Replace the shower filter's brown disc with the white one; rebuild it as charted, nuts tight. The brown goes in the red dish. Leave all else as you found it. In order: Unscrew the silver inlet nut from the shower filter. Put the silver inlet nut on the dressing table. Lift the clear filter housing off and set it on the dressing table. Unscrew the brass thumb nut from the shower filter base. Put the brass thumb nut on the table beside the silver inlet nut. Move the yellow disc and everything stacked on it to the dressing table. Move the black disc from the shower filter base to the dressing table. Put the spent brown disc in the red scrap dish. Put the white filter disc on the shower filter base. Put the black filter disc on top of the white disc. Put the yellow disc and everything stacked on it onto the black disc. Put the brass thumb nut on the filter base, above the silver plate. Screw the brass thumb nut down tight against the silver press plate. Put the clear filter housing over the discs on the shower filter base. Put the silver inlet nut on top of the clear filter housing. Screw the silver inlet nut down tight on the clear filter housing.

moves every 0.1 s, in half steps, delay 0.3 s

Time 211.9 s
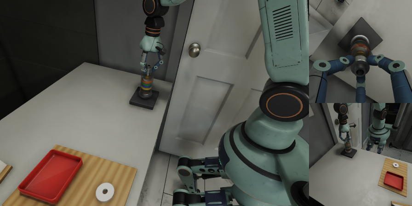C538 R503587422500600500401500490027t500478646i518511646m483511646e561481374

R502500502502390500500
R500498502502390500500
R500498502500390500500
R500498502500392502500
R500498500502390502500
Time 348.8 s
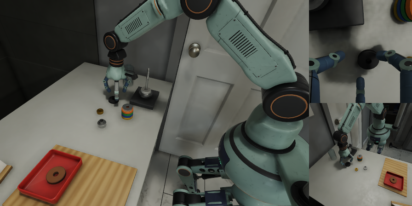C538 R469620417500600500423500436066t500459646i536521647m464520646e532510383

R503518496
R501524496
R501524496
R500522498
R500518500
hold
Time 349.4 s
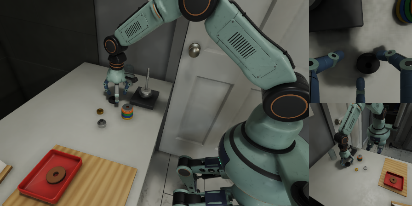C538 R469624416500600500423500436068t500457646i536521647m464521646e531511383

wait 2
Rt500511500i490494500m510494500
hold
Rt500511500i490495500m510494500
Rt500501500i497499499m502499499
Rt500502499i493497498m506498498
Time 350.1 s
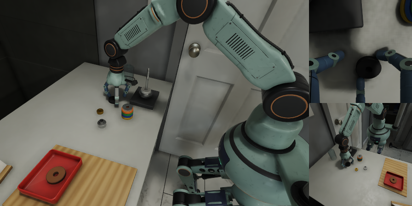C538 R469627416500600500423500436065t500459646i535520647m465520646e530513383

Rt500504498i489495496m510496496
hold
Ri490496497m510496497
hold
R500500500500502500500
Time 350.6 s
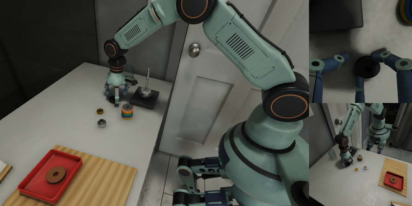C538 R469627416500600500423500436048t500470645i529515646m470515646e530513383

hold
R500496500
R500484500500498500500
R500468500
R500442500
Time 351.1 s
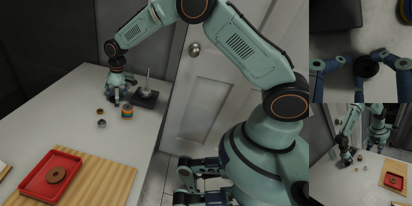C538 R469627416500600500422500437045t500473644i529513646m471513645e530513383

R500420500
R502406500
R506400503
R511398504
R519400505
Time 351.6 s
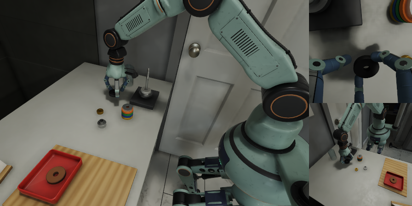C538 R469615416500600500423500436045t500473644i529513646m471513645e534507382

R531406507
R543412509
R561426512
R578440517
R588462519
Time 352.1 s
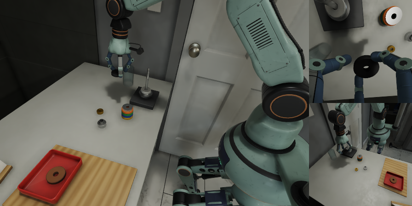C538 R473588417500600501423500436045t500473644i529513646m471513645e544494378

R592480520
R590502519
R580518518
R551526511
R523528506
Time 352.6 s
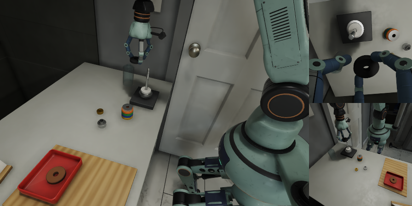C538 R494575422499600500423500436045t500473644i529513646m471513645e560481374

R508518503
hold
hold
hold
hold
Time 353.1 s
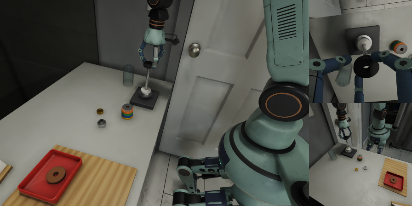C538 R506580424500600500423500436045t500473644i529513646m471513645e565479373

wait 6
R500506498500498500500
R499510496
R498510498
R500510500
R500512500
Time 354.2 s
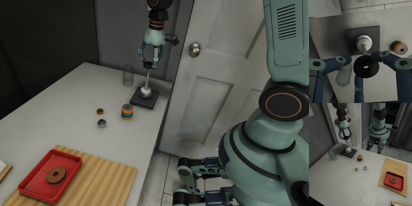C538 R506581424500600500423500436045t500473644i529513646m471513645e564479373

R500514500
R500520500
R500526500
R500536500
R500546500
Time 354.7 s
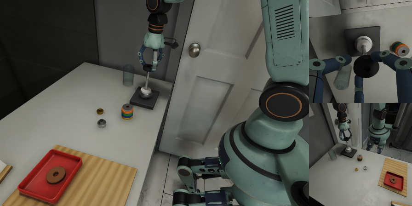C538 R506584424500600500423500436045t500473644i529513646m471513645e563480374

R500550500
R500548500498500500500
R502542500495500505500
R502532500492500511500
R504524501487500516500
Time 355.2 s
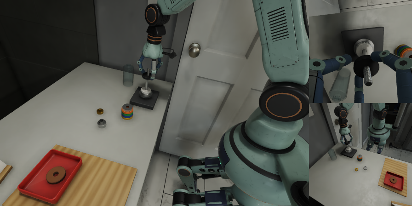C538 R506596424500600500423500436045t500473644i529513646m471513645e560482377

R504520503482500521500
R504522503480500525500
R504522503480500525500
R502518502482502521500
R500516502487502518500
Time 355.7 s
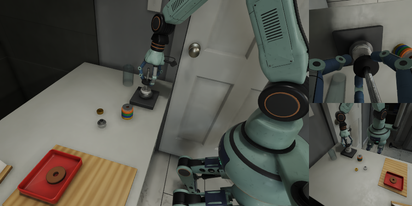C538 R506603424487598488425482437045t500473644i529513646m471513645e558485382

R500518500492500511500
R502520500
R500524500
R500524500
R500518500
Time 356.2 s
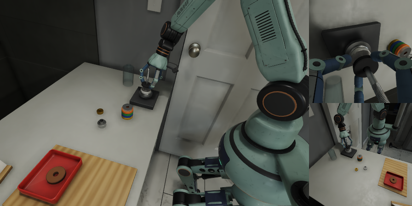C538 R506608424472593476429463440045t500473644i529513646m471512645e559488389

R500512500
hold
hold
hold
hold
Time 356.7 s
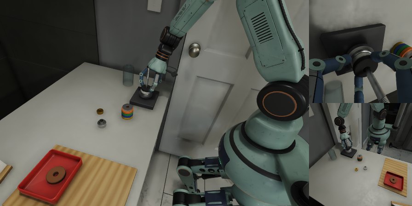C538 R506613424472593476429463440045t500473644i529513646m471512645e557491391

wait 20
Rt500499500i492499498m507499498
Rt500493501i498503499m501503500
Rt500488502i504506501m495506501
Rt500488502i506507501m494507501
Ri506507501m494507501
Ri504504501m497504501
Ri501501500
R500496500
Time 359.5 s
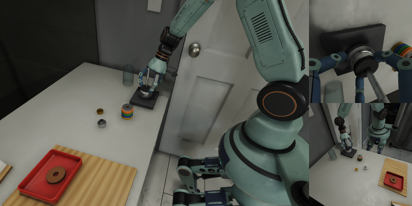C538 R506613424472593476429463440061t500461646i533518646m466518646e557491391

R500484500
R500466500
R500438500503500496500
R498412500505500493500
R498398498510500488500
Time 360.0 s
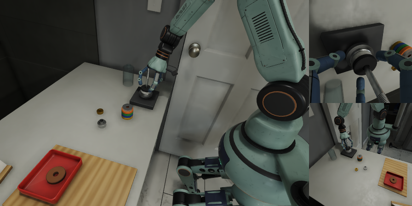C538 R506611424472593476429463441066t500459647i535520647m464521647e557490391

R496394497513500484500
R490398488516498480500
R480410472516498480500
R465440445516500480500
R449474418516500480500
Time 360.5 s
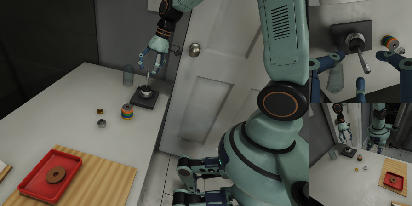C538 R506586424481597484425476438066t500459647i535520647m464521647e565480379

R443502407513500484500
R443518407508500487500
R449540416505500493500
R456558426
R466578439
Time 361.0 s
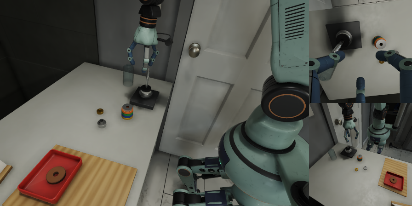C538 R495577406498600499423498436066t500459647i535520647m464521647e565477368

R475590455
R484594473
R492592485
R497568493
R500544498
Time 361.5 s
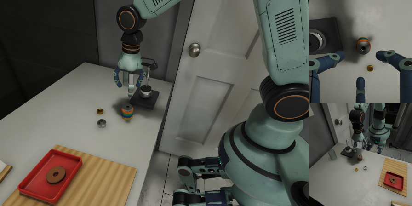C538 R486596389501600501423501436066t500459647i535520647m464521647e554483366

R500522500
hold
hold
hold
hold
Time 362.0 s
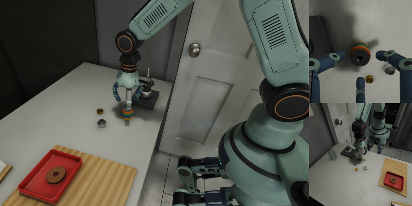C538 R485609388500600500423500436066t500459647i535520647m464521647e546489367

R500516500
R500534500
R500548500
R500554500
R502554498500502500500
R500548498
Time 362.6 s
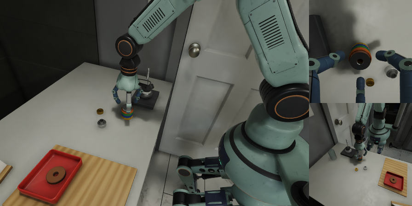C538 R485614388500600500423500436066t500459647i535520647m464521647e544491368

R500538500
R500526500
R500512500
R500504500
hold
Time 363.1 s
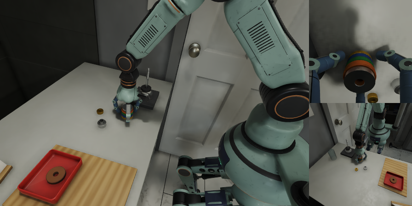C538 R485627388500600500423500436066t500459647i535520647m464521647e538497370

hold
Rt500505500i496497500m505497500
hold
Rt500505500i496498500
Rt500505500i495498500m505497500
Rt500505500i495498500m505497500
Rt500505500i496497500m505497500
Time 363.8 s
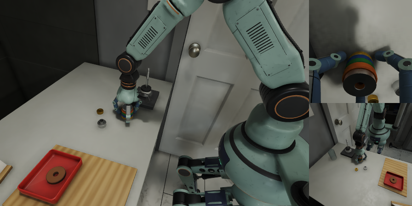C538 R485627388500600500423500436060t500462647i533519647m467519647e537498370

Rt500505500i496497500m505497500
Rt500499500i496497500m505497500
Ri495498500m505497500
Rt500504499i496498499m504497499
Rt500509497i491495496m510495496
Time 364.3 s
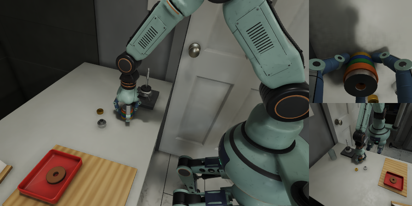C538 R485627388500600500423500436047t500469647i527515647m472516647e537498370

Rt500513496i486492494m515492494
Ri486492494m515492494
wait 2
R500490500
R500476500
R500458500
R500440502
R502426502
R501420504
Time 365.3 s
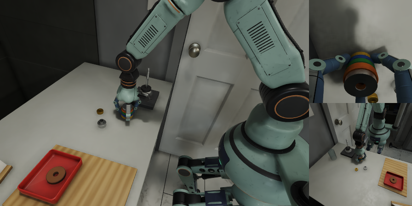C538 R485625388500600500423500436043t500471646i525514646m474515646e538497370

R503418507
R504418511
R508420515
R511422518i485493495m514493495
R514424525
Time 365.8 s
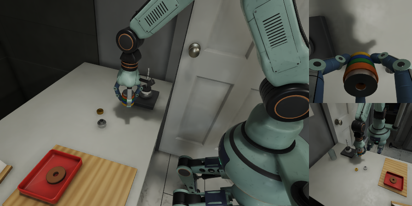C538 R485606389500600500423500436043t500471646i525514646m474515646e548487367

R517428533
R523434543
R528442551
R532456560
R536470565
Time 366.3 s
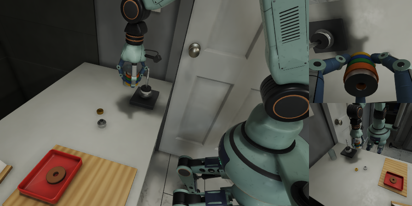C538 R489585395500600500423500436043t500471646i525515647m474515646e558480366

R539486570i485493494m515494495
R539498570500500500500
R534512563
R526524549
R517528529
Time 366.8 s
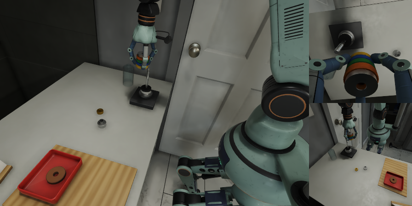C538 R498575411500600500423500436043t500471646i525515647m474515646e564477368

R508524512
hold
R500504500
hold
R500500500
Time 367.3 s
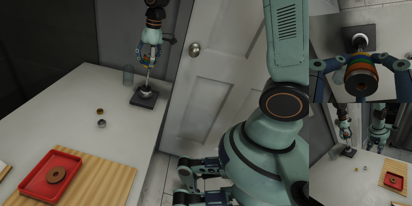C538 R504580422500600499423499436043t500471646i525515647m474516647e564479373

hold
R502504500
R502508500
R500510500
R500510500
R500508500
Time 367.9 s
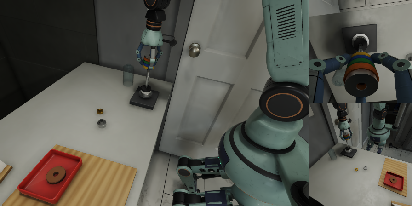C538 R504581422500600500423500436043t500471646i525515647m474516647e563479373

R500506500
R500504500
hold
hold
hold
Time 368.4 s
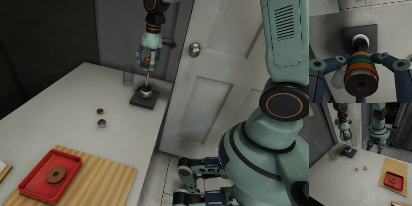C538 R504584422500600500423500436043t500471646i525515647m474516647e562480374

R500506500
R500514502
R500522502
R500524500
R500526500
R500524500502500500500
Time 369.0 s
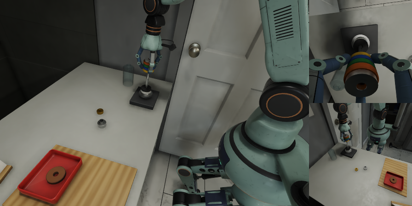C538 R504586422500600500423500436043t500471646i526515647m474516647e562480374

R500524500i485494494m515494495
R500524500
R500526500
R500528500
R500540500
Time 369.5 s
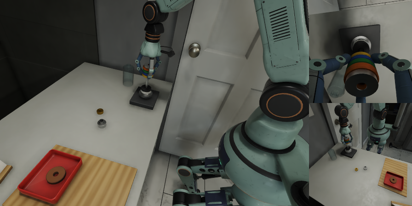C538 R504593422500600501423500436043t500471646i526515647m474516647e560482376

R500552500
R500546500i484494494
R500532500
R500518500
R500510500
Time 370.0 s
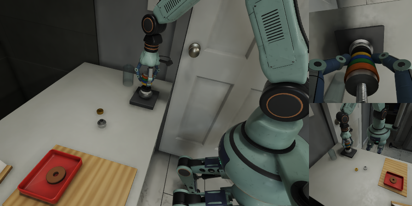C538 R504604422500600500423500436043t500472646i526515647m474517647e556486379

R500508500
R500506500
R500504500
hold
hold
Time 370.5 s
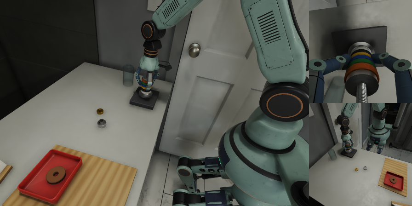C538 R504608422500600500423500436043t500472646i526516647m474517647e553488380

Rt500507498i488495496m511495496
Rt500502499i496498499m504498499
Rt500499500i501501500m499501500
R500500500500502500500t500497500i503502500m497502500
Rt500495500i504503500m496503500
R500498500t500492500i506503500m494503500
R500484500m496501500
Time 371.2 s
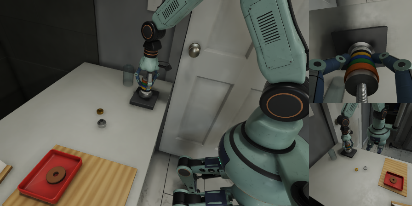C538 R504608422500600500423500436045t500471646i526516647m473517647e553488381

R500466500500498500500i503501500
R500442500500494500500
R500420500500490500500
R500406500500482500500
R496402499500472498500
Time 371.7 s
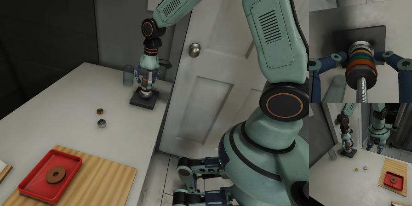C538 R504605422500600500423500437060t500462646i533519647m468520647e555486379

R478412488498466498500
R456432474498462500500
R434460458500462500500
R420484448500462500500
R414500445498460500500
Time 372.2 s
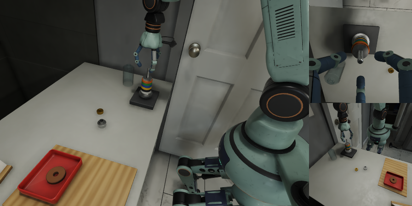C538 R502581421500600500437500422060t500462646i533519647m467519647e562480373

R412508444498460500500
R416518447500462502500
R418528447500462502500
R423542450500462502500
R429556453500462502500
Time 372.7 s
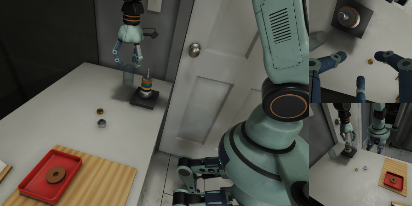C538 R482576408501600500469500405060t500462646i533519647m467519647e553484371

R440570459500462502500
R449582467500460500500
R462590475500462500500
R473596481500462502500
R484594489500468502500
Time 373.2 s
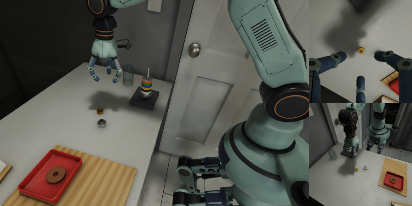C538 R461589395501600500505500400060t500462646i533519647m467519647e538497370

R491584494500478502500
R496564497500488502500
R500542498500494502500
R500520500
hold
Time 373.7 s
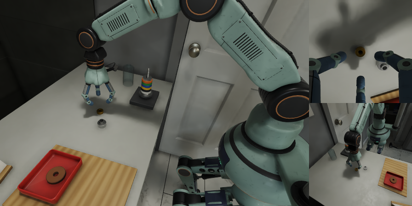C538 R454613391501600500536500407060t500462646i533519647m467519647e528510370

hold
hold
R500510498t500509501i495497500m505497500
R500524498
R500532500t500504501i495497500m505497500
R500532500t500503500i495497500m504497500
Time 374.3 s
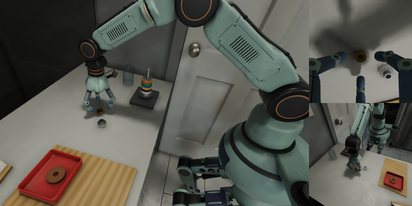C538 R454619391500600500538500408060t500462646i533519647m467519647e526513371

R500526500t500505498i495497498m505497498
R502520498t500502499i499499499m501499499
Ri499499500m501499500
R500502500
hold
